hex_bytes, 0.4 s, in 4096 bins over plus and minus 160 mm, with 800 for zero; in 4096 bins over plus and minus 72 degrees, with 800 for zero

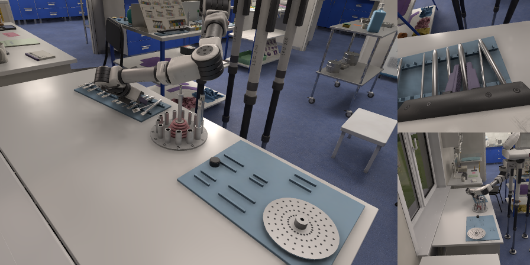R -200 499 1016, 44 65 61, 82 -1 -58, 14. Base. Camera 529, 4 53 85, 100 -7 0

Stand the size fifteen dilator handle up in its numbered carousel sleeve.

89D81576E8097F77F4FFF800800800
